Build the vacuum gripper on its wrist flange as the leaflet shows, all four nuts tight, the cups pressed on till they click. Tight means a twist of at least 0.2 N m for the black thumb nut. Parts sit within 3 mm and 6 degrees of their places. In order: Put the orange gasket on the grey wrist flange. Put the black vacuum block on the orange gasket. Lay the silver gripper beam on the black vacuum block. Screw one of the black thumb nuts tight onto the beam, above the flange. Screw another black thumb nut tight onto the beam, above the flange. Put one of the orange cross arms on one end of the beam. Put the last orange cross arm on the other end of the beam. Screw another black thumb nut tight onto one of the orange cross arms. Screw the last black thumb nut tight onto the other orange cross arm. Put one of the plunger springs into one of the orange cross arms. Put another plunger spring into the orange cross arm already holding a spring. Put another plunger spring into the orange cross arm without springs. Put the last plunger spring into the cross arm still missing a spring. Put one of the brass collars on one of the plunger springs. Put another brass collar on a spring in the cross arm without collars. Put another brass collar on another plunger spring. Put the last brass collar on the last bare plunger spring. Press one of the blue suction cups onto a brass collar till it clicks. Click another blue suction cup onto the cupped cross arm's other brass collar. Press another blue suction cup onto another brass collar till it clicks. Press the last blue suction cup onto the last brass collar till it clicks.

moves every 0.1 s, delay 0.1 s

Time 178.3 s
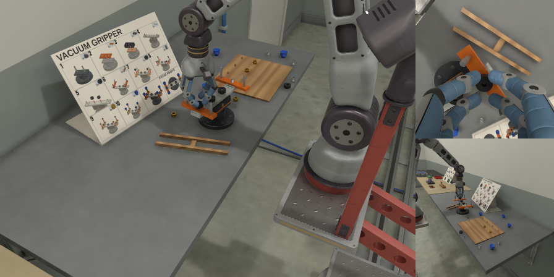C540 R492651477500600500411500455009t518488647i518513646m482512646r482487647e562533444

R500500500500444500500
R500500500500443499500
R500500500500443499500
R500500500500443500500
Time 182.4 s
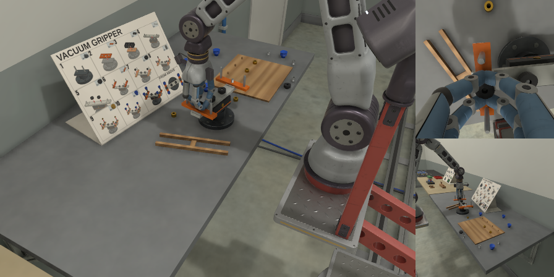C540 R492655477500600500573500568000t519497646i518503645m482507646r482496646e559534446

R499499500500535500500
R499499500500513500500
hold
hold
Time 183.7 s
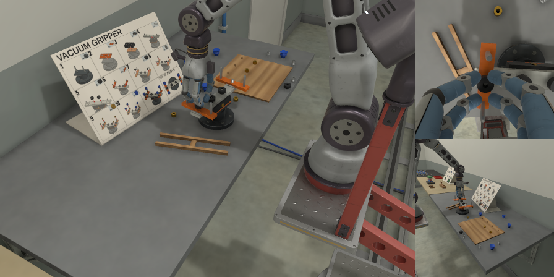C540 R491651477500600500543500590009t518488646i518512646m482512647r482488646e561533445

R500500500500444500500
R500500500500444500500
R500500500500443500500
R500500500500443500500
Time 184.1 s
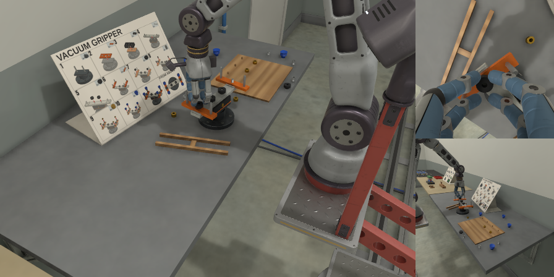C540 R492651477500600500463500593009t518487647i518513647m482512647r482487646e561533445

R500500500500443500500
R500500500500444500500
R500500500500444500500
R500500500501443500500
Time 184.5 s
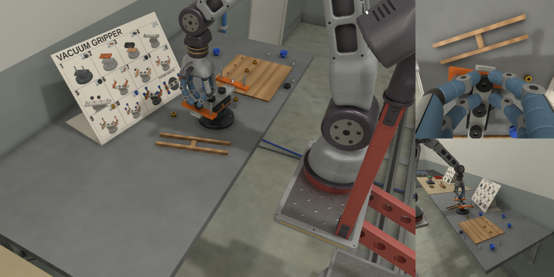C540 R492651477500600499406500535009t518487647i518513647m482512647r482487646e561533445

R500500500501443500500
R500500500500443499500
R500500500500444499500
R500500500500444500500
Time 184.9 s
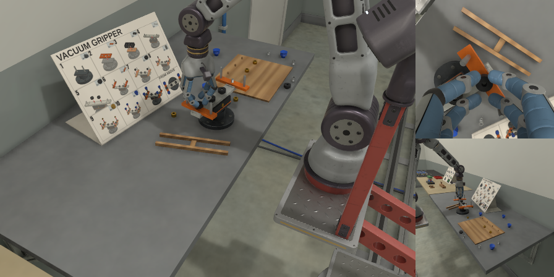C540 R492651477500600500411500454009t518487647i518513647m482512647r482487646e561533445

R500500500500443500500
R500500500500443500500
R500500500500444500500
R500500500500444500500
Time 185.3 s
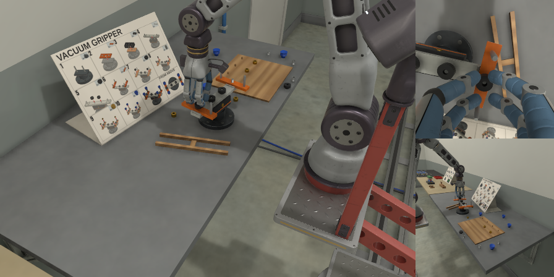C540 R492651477500600500463500407009t518487647i518513647m482512647r482487646e561533445

R500500500500443500500
R500500500500443500500
R500502500500446500500
R500508500500457500500
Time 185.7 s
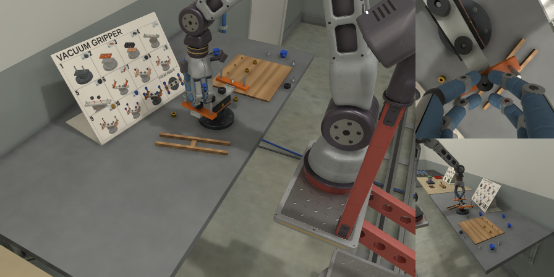C540 R492651477500600499552500415009t518487647i518513647m482512647r482487646e561533445

R500514500500470500500
R500512500501484500500
hold
hold
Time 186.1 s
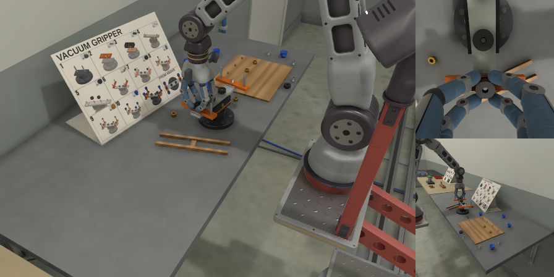C540 R492656477500600500580500440009t518487647i518513647m482512647r482487646e559534446

hold
R500500500500501500500t500502500i500498500m500498500r500501500
R500500500500502500500t500505500i500495500m500494500r500504500
R500500500500504500500t500505500
R500500500500510500500t500505500i500495500m500494500r500504500
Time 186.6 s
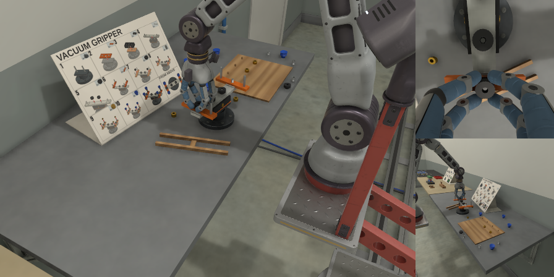C540 R492655477500600500579500439006t518489647i518511647m482511647r482488646e559534446

R500500500500529500500t500500499i500494499m500495499r500504500
R500500500500548500500r500504500
R499500500500558500500t500502499i500498499r500501500
R499500500500560500500t500509497i500491496m500489495r500508496
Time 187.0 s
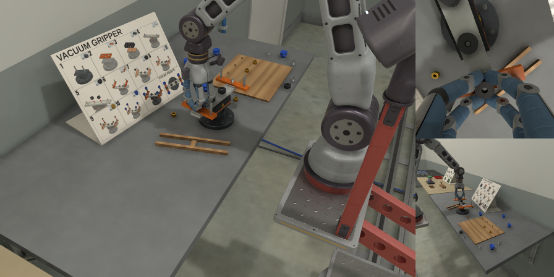C540 R492655477500600500549500413000t518491646i518507647m482507647r482492647e559534446

R499500500500560501500t500515494i500484491m500480490r500515491
R500500500500559501500t500517492i500478487m500475486r500521488
R500499500500559500500
R500499500500560500500
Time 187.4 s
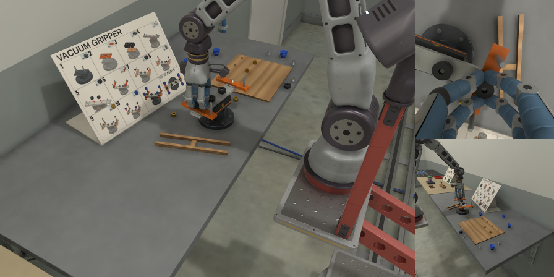C540 R492656477500600500466500406000t519494646i518506646m482505647r482494646e559534446

R500499500500560500500
R500499500500560501500
R500500500500560500500
R500499500500560500500
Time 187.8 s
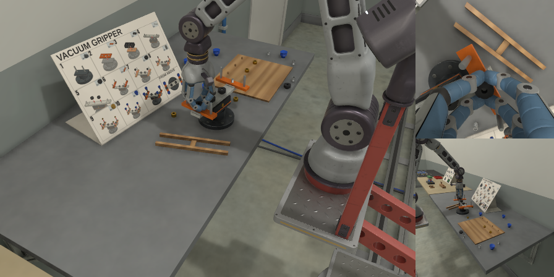C540 R492656477500600500410500456000t519495646i518505646m482504646r482494646e559534446

R500499500500560500500
R500499500500560501500
R500499500500560501500
R500499500500560500500
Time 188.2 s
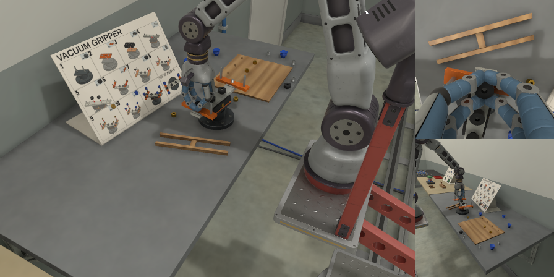C540 R492656477500600500414500551000t519495646i518505646m482504646r482494646e559534446

R500499500500560500500
R499499499500560500500
R500500499500560501500i500479488
R499499500500560501500t500513493i500481489m500479488r500518490
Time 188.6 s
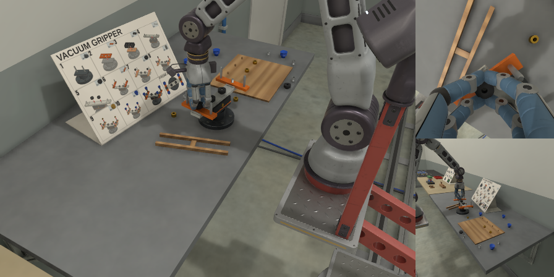C540 R492656477500600500483500599000t519495646i518505646m482505647r482494645e559534446

R499499500500560500500t500515492i500479488m500477487r500520489
R499499500500559500500
R499499500500559500500
R499499500500556500500
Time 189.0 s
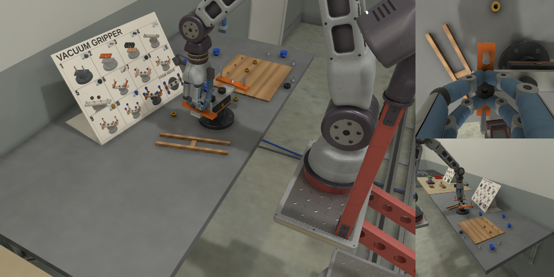C540 R492656477500600500556500583000t519495646i518505646m482505647r482494645e559534446

R499500500500536500500
hold
R499499500500502500500
hold
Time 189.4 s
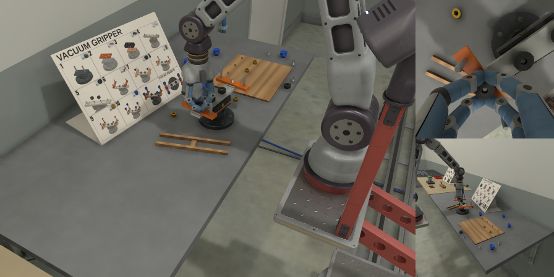C540 R492656477500600500595500533000t519495646i518505646m482505647r482494645e559534446

Rm500478487
Rt499509495i500485492m500484491r500514493
R499498500500497501500t499500499i500497498m500497497r500503498
R499491500500490501500t499493501i500506501m500507500r500494501
R500485500500480500500i500506501m500507500r500494501
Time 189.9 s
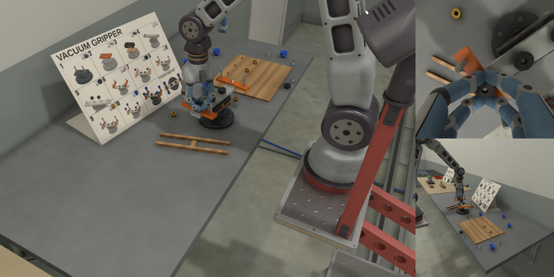C540 R492656477500600500594500533000t519494646i518506646m482506647r482494646e559534446

R500487500500464500500t500494501i500506500m500507500r500495501
R500496500500451500500t500498500m500504500
R500500500500445500500i500501500m500501500
R501500500500444500500
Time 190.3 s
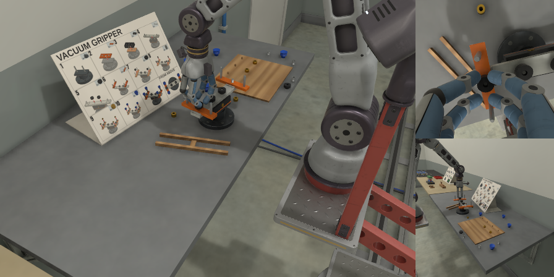C540 R491651477500600500568501573009t518487647i518512646m482513646r482488646e561533445

R501500500500443500500
R500500500501443500500
R500500500501444500500
R500500500500444499500
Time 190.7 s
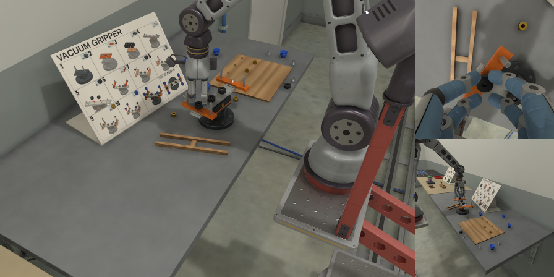C540 R492651477500600500502500600009t518488646i518513647m482513646r482488647e561533445

R500500500500443499500
R500500500500443500500
R500500500500444500500
R500501500500444500500
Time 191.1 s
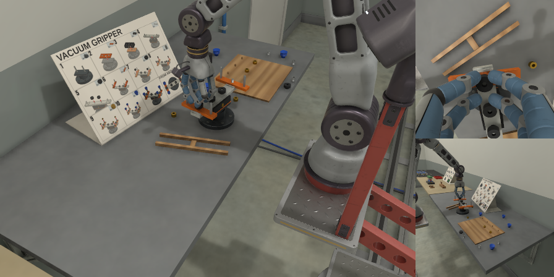C540 R492651477500600500421500562009t518488646i518512647m482513646r482488647e561533445

R500500500500443500500
R500500500500443500500
R500500500500444499500
R500500500500444499500
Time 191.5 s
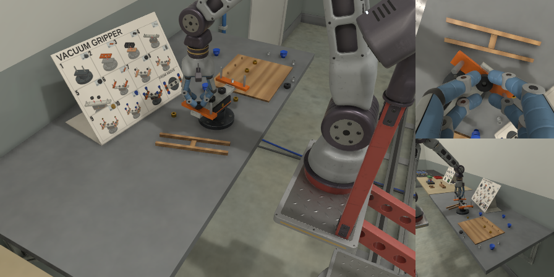C540 R492651477500600500401500484009t518488646i518512647m482513646r482488647e561533445

R500500500500444500500
R500500500500443500500
R500500500500443500500
R500500500500443500500
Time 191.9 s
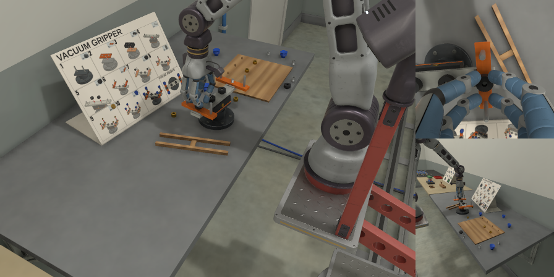C540 R492651477500600500445500417009t518488646i518512647m482513646r482488647e561533445

R500500500500444500500
R500500500500444500500
R500500500500444500500
R500501500500446500500
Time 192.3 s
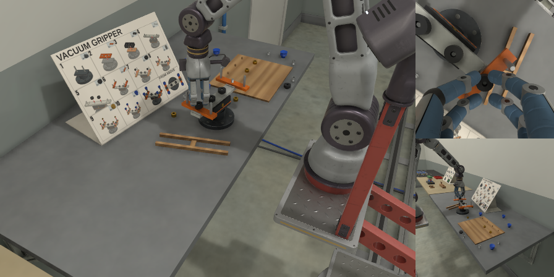C540 R492651477500600500524500403009t518488646i518512647m482513646r482488647e561533445

R500508500500457500500
R500515500500470500500
R500512500501484500500
hold
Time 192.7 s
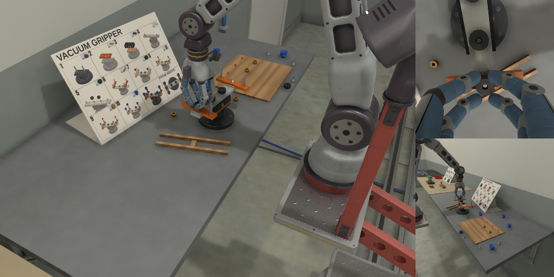C540 R492655477500600499577500436009t518488646i518512647m482513646r482488647e559534446

hold
hold
Rt500501500i500498500m500499500r500502500
R500500500500502500500t500505500i500495500m500496500r500505500
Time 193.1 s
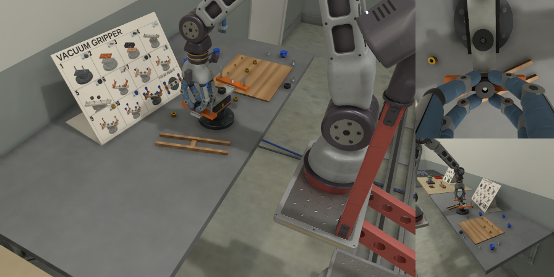C540 R492656477500600500580500440009t518488646i518512647m482513646r482488647e559534446

R500500500500505500500i500495500
R500500500500510500500t500505500i500495500m500495500r500505500
R500500500500528500500t500505500i500500499m500495500r500505500
R500500500499548500500m500495500r500500499
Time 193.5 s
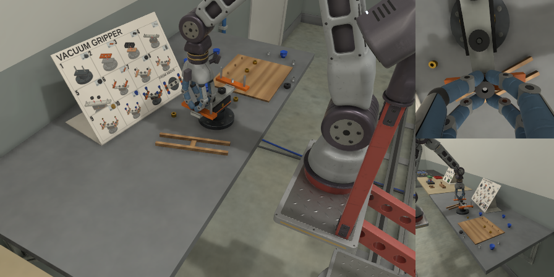C540 R492656477500600500575500434001t518492647i518509647m482509647r482492647e559534446

R500500500499558500500t500504498i500493497m500495497r500505497
R500501500500559500500t500509495i500484494m500487493r500514493
R500501499500560500500t500517491i500477489m500477487r500522488
R500500500500560500500t500517491i500476488m500477488r500523488
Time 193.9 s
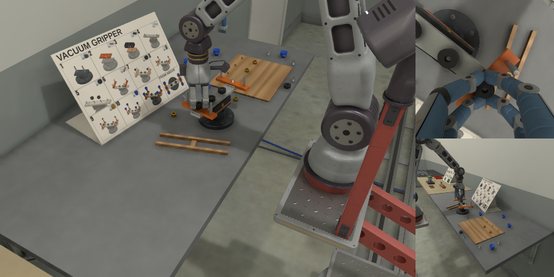C540 R492656477500600500498500400000t519494647i518505646m482507646r482495645e559534446

R499500500500560500500i500478488
R499500500500560500500
R500500500500560500500
R500500500500560500500i500481489
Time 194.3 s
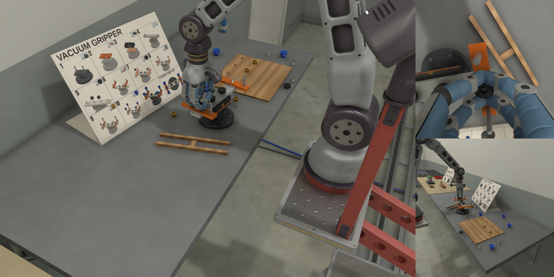C540 R492656477500600500422500438000t519496646i518502645m482507646r482496645e559534446

R500500500500560500500
R500500500500560500500
R500500500500559500500
R500500500500559500500
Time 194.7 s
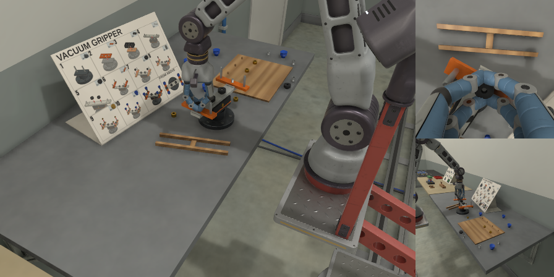C540 R492656477500600500402500520000t519496646i518502645m482504645r482498645e558534446

R500500500500560500500r500519489
R500500500500560501500
R500500500500560501500
R500500499500560500500
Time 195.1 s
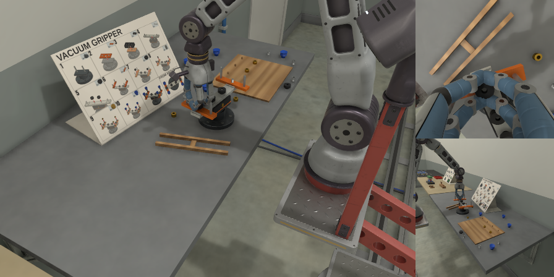C540 R492656477500600500452500588000t519496646i518502645m482505646r482498645e559534446

R499500499500560500500
R499500500500559500500
R499500500500559500500
R499500500500560500500
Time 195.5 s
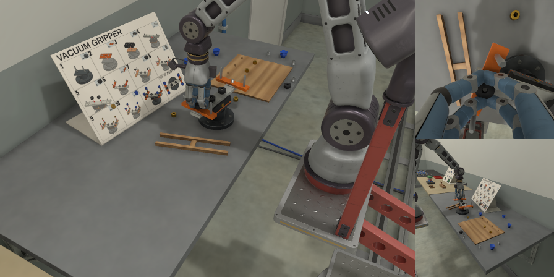C540 R492656477500600500536500593000t519496646i518502645m482505646r482499645e559534446

R499500500500560500500
R500500500500556500500
R500500500500536500500
hold
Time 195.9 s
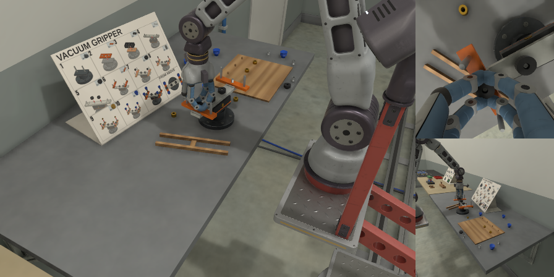C540 R492656477500600500593500537000t519496646i518502645m482506646r482499644e559534446

Rt499512494i500484492m500481490r500515492
Rt499510495i500487493m500484492r500512494
Rm500485492r500511494
Rt499505497i500493496m500490495r500506497
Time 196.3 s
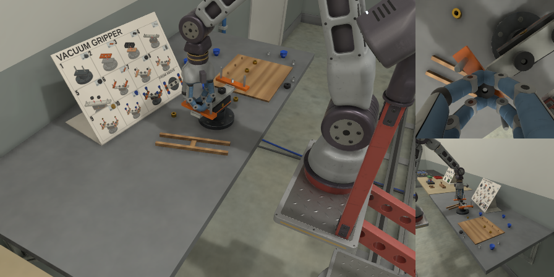C540 R492656477500600500594500533000t519496646i518502645m482506646r482499645e559534446

R500498500500497500500t499498500i500502500m500500499r500496500
R499491500500490500500t499492501i500509502m500507501r500489502
R499485500500480500500i500511502m500508501r500488502
R500486500500464501500t500492501i500511502m500508501r500489502
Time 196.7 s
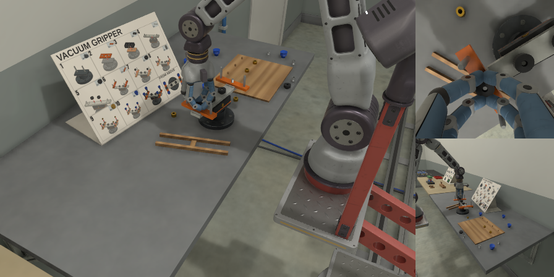C540 R491654477500600500591500542000t518491646i518507646m482508646r482493646e559534446

R501495500500449500500t500497500i500505500m500504500r500495500
R500500500500441500500t500499500i500501500m500501500r500499500
R500501500500439500500t500501500r500501500
R500501500500439500500i500499500m500499500
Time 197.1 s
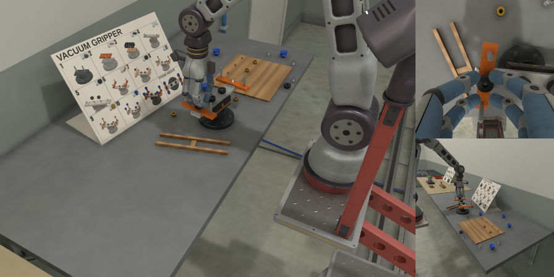C540 R491652477500600500538500593011t518487647i518514647m482513646r482486646e561533445

R500501500500439500500
R500500500500439500500
R500500500500439500500
R500500500500439500500
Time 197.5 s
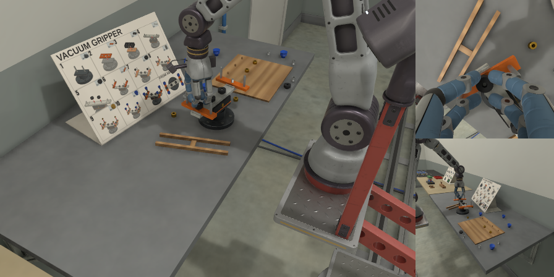C540 R492652477500600500462500592009t518487647i518513647m482513646r482487647e561533445

R500500500500439500500
R500500500500439500500
R500500500500439500500
R500500500500440500500
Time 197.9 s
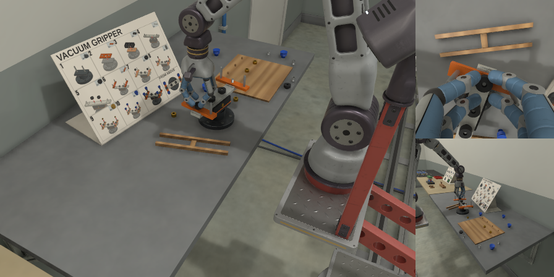C540 R492652477500600500404500528009t518487647i518513647m482513646r482487647e561533445

R500500500500440500500
R500500500501439500500
R500501500501441500500
R500508500500454500500
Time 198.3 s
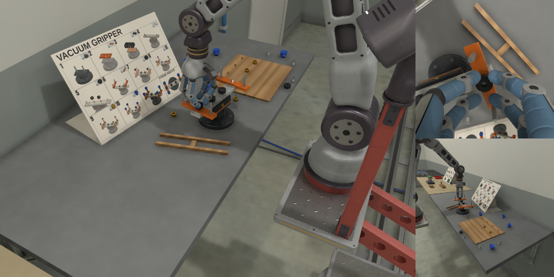C540 R492652477500600500424500435009t518487647i518513647m482513646r482487647e561533445

R500515500500469500500
R500512500500485500500
R500504500500495500500
hold
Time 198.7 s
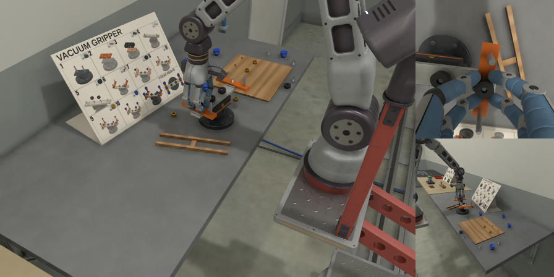C540 R492656477500600500454500411009t518487647i518513647m482513646r482487647e559534446

hold
R500500500500501500500t500502500i500498500m500499500r500502500
R500500500500502500500t500505500i500495500m500495500r500505500
R500500500500504500500t500505500r500505500
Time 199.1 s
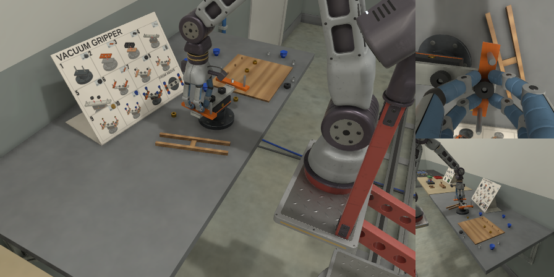C540 R492656477500600500454500411008t518488647i518512647m482512646r482488647e559534446

R500500500500509500500t500501500i500495500m500495500r500505500
R500500500500525500500i500494500m500495500r500505500
R500500500500542500500t500505498i500495498m500495498r500505498
R500500500500550500500t500512495i500487493m500487493r500513493
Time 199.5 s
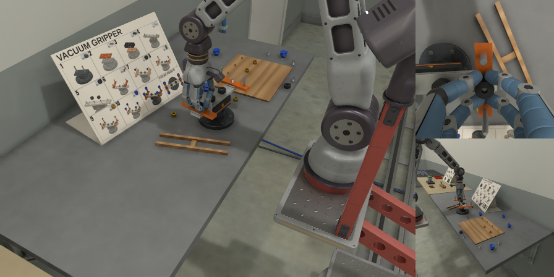C540 R492656477500600500432500426001t518490647i518507647m482508647r482493647e559534446

R500500500500551500500t500517492i500480488m500479488r500520488
R500499500500551500500t500517492i500479488m500478488r500522488
R500499500500551500500
R500499500500551500500t500510495i500486493m500486493r500514493
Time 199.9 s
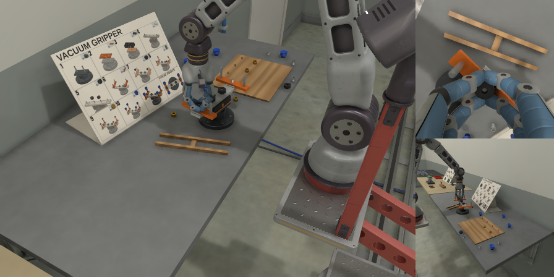C540 R492656477500600500400500492000t519495646i518506646m482506646r482495646e558534446

R500499500500551500500r500514493
R499499500499551500500t499512494i500483491m500483491r500517491
R500499500500551500500t499511495i500484491m500481490r500518490
R500499499500551500500t499511495i500486493m500482491r500516492
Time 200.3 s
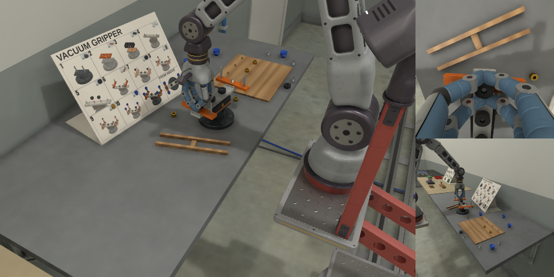C540 R492656477500600500421500561000t519495646i518503645m482504645r482498645e558534446

R500499500500548500500t499510495i500488494m500486493r500511494
R499500500500531500500t500513494i500486493m500482491r500512493
Rt500515492i500484491m500479489r500514492
Rt500517491i500482490m500476487r500516491
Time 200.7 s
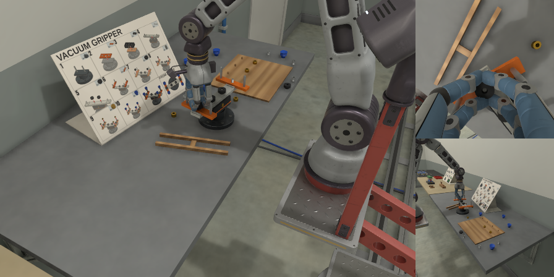C540 R492656477500600500464500593000t519493647i518502645m482508647r482500644e558534446

hold
R500499500500503501500
R500499500500518500500
R499499499500534500500
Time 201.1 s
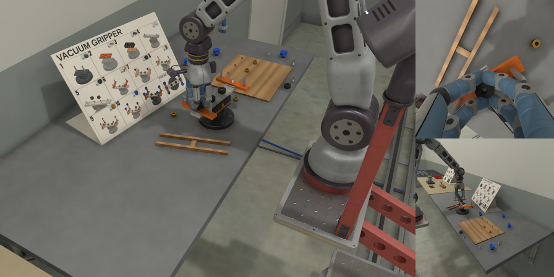C540 R492656477500600500469500595000t519493647i518503645m482508647r482500644e559534446

R499499499500541500500
R500499499500540500500
R499499500500526500500
R499499500500511500500
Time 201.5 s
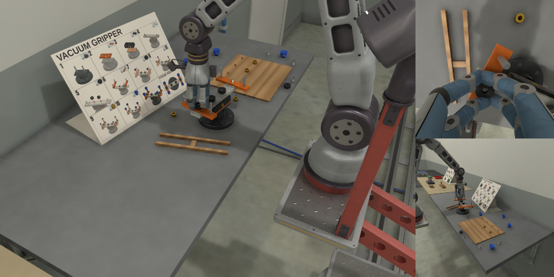C540 R492656477500600500523500597000t519493647i518500644m482510648r482502643e559534446

Rt499518491
hold
R499499500500497500500i500485491r500513492
R499499500500481500500t499514493i500491495m500479490r500507496
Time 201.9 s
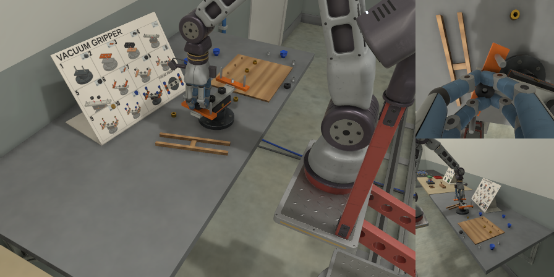C540 R492656477500600500526500596000t519491648i518500644m482511648r482502643e559534446

R499499500500464500500t500504497i500503500m500492496r500495501
R500500500500456500500t500496499i500511502m500501498r500487503
R500500500500453500500t500493500i500512503m500502499r500487503
R499500499500453500500t499492501i500511502r500488503
